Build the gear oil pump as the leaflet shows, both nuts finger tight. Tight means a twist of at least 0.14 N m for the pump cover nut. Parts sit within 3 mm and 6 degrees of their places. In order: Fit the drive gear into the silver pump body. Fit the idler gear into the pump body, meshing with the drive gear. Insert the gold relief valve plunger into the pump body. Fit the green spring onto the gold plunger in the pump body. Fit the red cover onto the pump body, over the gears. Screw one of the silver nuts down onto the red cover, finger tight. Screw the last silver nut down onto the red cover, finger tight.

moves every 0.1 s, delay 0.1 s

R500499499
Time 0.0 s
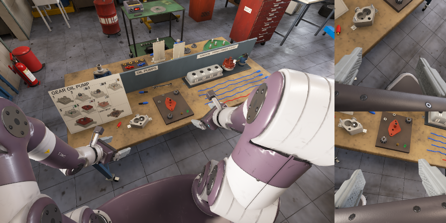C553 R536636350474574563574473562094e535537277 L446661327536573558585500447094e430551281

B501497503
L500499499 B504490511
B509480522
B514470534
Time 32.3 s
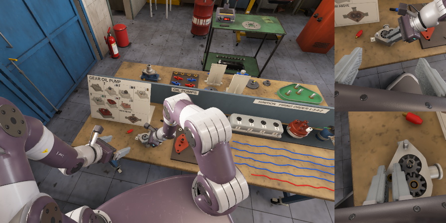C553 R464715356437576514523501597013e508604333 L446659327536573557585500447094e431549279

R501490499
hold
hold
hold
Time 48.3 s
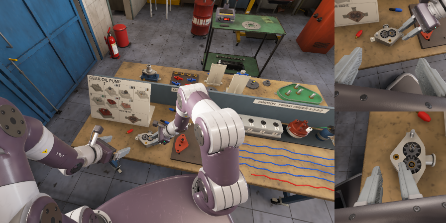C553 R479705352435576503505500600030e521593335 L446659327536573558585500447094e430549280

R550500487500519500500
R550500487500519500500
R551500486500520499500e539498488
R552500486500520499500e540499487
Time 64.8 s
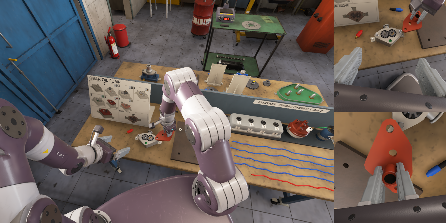C553 R497705365501600500451500587023e509583340 L446659326536573557585500447094e431549279

R448497510501537502500
R454497509501533502500
R463498507500527501500
R472499505500520501500
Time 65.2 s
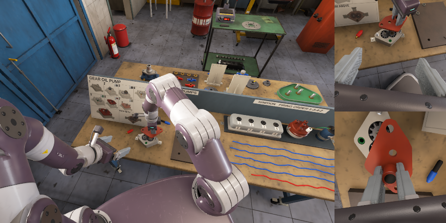C553 R476704369500600500499500600023e497587337 L446659326536573558585500447094e431549279

R482500503500513501500
R492501501
R499501500
R501501499
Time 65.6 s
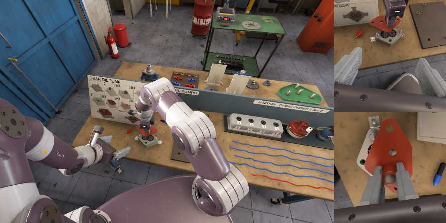C553 R470705371500600500515500599023e493591337 L446659326536573558585500447094e431549279

R501501499
hold
hold
hold
hold
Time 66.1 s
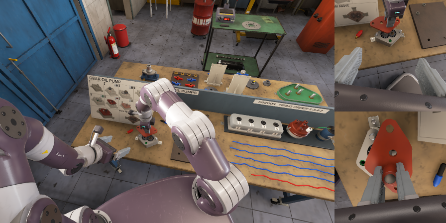C553 R470706371500600500515500599023e493591337 L446659326536573558585500447094e431549279

hold
R502499499
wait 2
R501498499
hold
R501499497
R501502489
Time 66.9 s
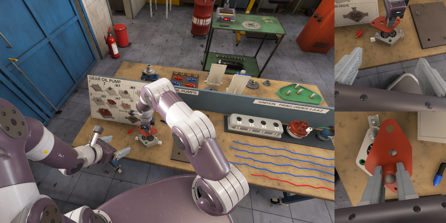C553 R470706371500600500515500599023e493591337 L446659326536573558585500447094e431549279

R502504480
R502504478500501499500
R501503482
R501502489499500500500
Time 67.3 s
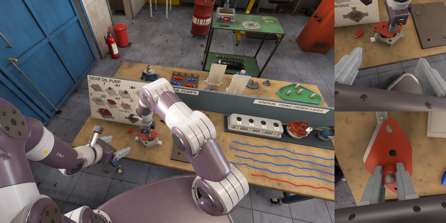C553 R471708364501600500516500599023e491590334 L446659326536573558585500447094e431549279

hold
hold
hold
hold
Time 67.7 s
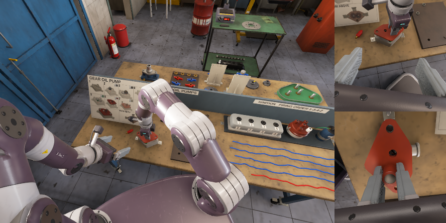C553 R471708362501600499515501599023e491590334 L446659326536573558585500447094e431549279

R501501499
R501503499
R501505499
R500505499
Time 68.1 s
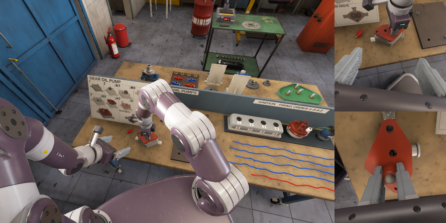C553 R471710362501600499515501599023e491591335 L446659326536573558585500447094e431549279

R500505499
R500504500
R501504499
R501504499
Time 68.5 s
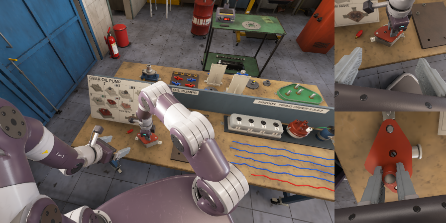C553 R471712362501600499515501599023e491593335 L446659326536573558585500447094e431549279

R501505499
R500505500
R500504500
R501502499
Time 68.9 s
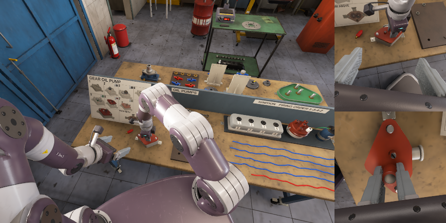C553 R471714362501600499515501599023e490595336 L446659326536573558585500447094e431549279

R501500499
hold
hold
hold
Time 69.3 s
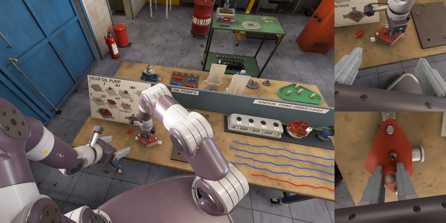C553 R471715362501600499515501599023e490596336 L446659326536573558585500447094e431549279

R501500499500500500515
hold
hold
hold
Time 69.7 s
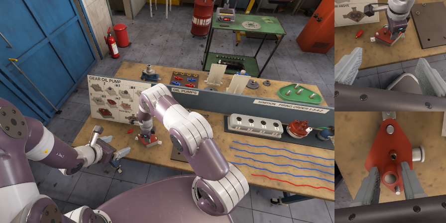C553 R471715362501600499515501599038e490596336 L446659326536573558585500447094e431549279

R500497499
R500487499
R504479501500496500500
R515480506500481500500
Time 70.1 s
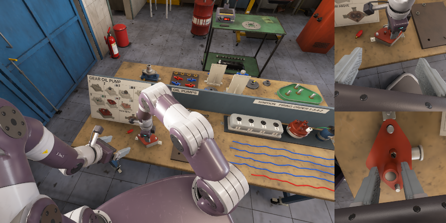C553 R471711362500600499513501599038e491592335 L446659326536573558585500447094e431549279

R528486510500466499500
R536493513500458499500
R539497514500457500500
R540499514500457500500
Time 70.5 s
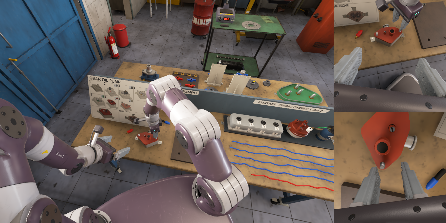C553 R482707367501600499467501594038e497588338 L446659326536573558585500447094e431549279

R540499515500457499500
R540499515500457499500
R540499514500457499500
R539499514500457499500
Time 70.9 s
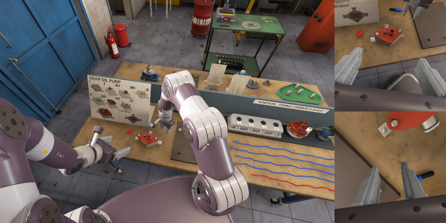C553 R501707374500600499414501552038e511588343 L446659326536573558585500447094e431549279

R539499514500458499500
R537499514500459499500
R534500513500462500500
R526504509500469500500
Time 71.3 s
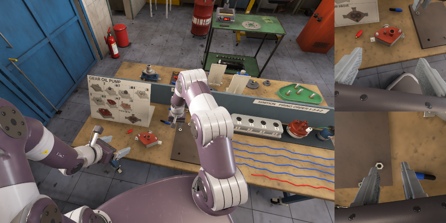C553 R514707379500600499400500502038e519588346 L446659326536573558585500447094e430549279

R517508505501477499500
R507506502501487499500
hold
hold
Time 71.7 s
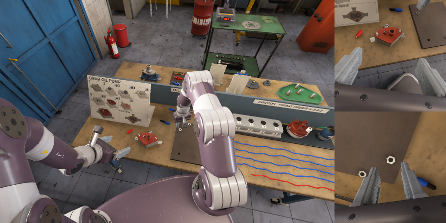C553 R520710381500600500403500474038e524591348 L446659326536573558585500447094e430549279

hold
hold
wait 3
R499509499
R499520499
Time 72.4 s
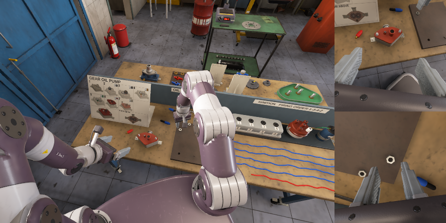C553 R520710381500600500403500474038e524591348 L446659326536573558585500447094e430549279

R500525499
R500524499500499501500
R500520499
R500514499501500500500
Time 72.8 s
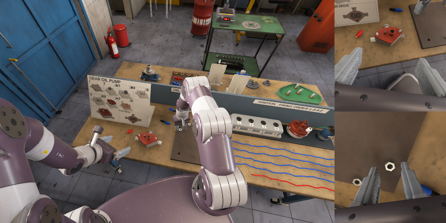C553 R520720381500600499404500473038e524601350 L446659326536573558585500447094e431549279

R500507499
hold
hold
hold
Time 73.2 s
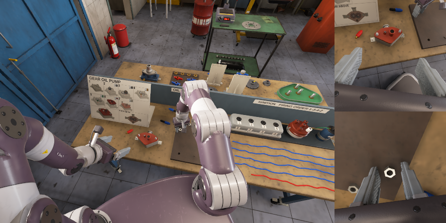C553 R520723381500600500403500474038e524603350 L446659326536573558585500447094e431549279

R500499499500500500471
hold
hold
hold
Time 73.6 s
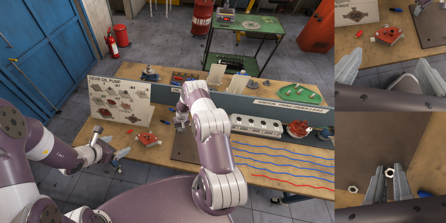C553 R520723381500600500403500474016e524603350 L446659326536573558585500447094e430549279

R500493499500499500500
R500481499500497500500
R497472498500487500500
R492468496500471500500
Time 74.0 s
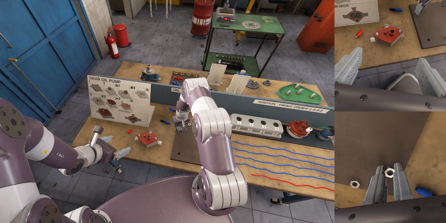C553 R520719381500600500405500470016e524600350 L446659326536573558585500447094e430549279

R484472494500459500500
R475480493500455500500
R469489491500454499500
R467494491500454499500
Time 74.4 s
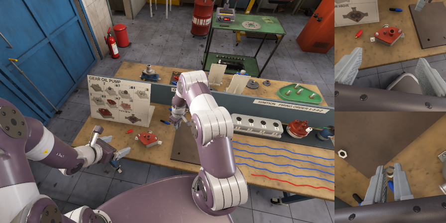C553 R510708379500600501444500417016e518589346 L446659326536573558585500447094e430549279

R466497490500454500500
R466499490500454501500
R466499490500454500500
R466499490500454500500
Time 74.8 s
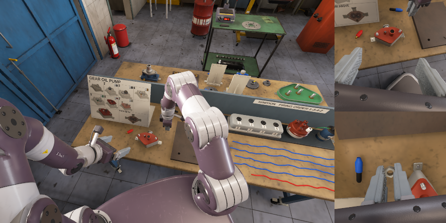C553 R498708375500600500498500400016e511589344 L446659326536573558585500447094e431549279

R466499490500454500500
R466499490500454500500
R466499490500454500500
R466499490500454500500
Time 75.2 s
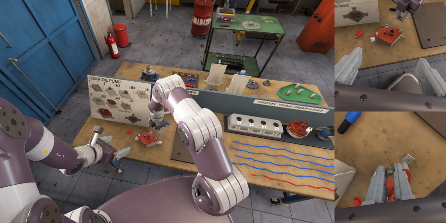C553 R483708372500600500561500421016e501590340 L446659326536573558585500447094e431549279

R467499490499454500500
R467498490499454500500
R466498490500454501500
R467499490500455501500
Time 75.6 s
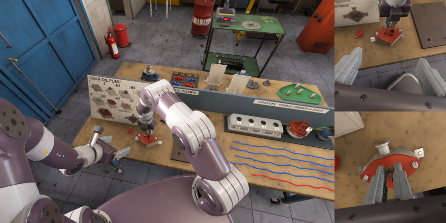C553 R467708367501600499599499484016e491593335 L446659326536573558585500447094e431549279

R470499491500459500500
R475499493500466500500
R484500494500477501500
R493501497500489501500
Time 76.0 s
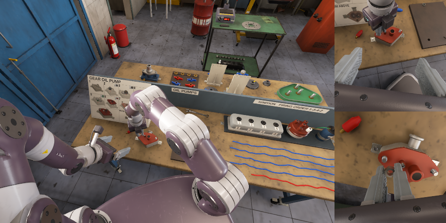C553 R457708365501600499595499530016e486595333 L446659326536573558585500447094e431549279

R499502499
R501502500
R501501500
hold
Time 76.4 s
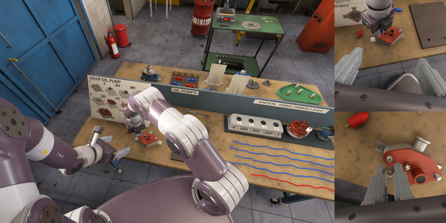C553 R456709365501600499594500535016e485597332 L446659326536573558585500447094e431549279

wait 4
R502499499
hold
hold
hold
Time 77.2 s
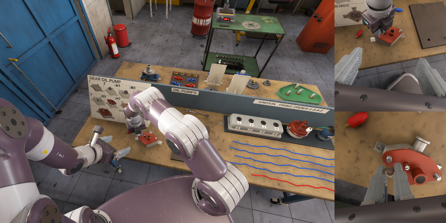C553 R456709365501600499594500535016e485597332 L446659326536573558585500447094e431549279

R501500501
R500501502
R500502503
R499503504
R499503504
